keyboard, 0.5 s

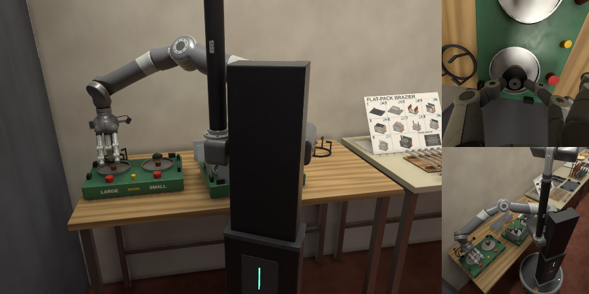R -483 516 1298, 1 100 0, 25 0 -97, 35, tips 0 -31 176, 30 125 157, 0 28 178, -30 114 166. Base. Camera 656, -1 36 93, 100 3 0

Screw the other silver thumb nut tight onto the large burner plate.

> r1 q30
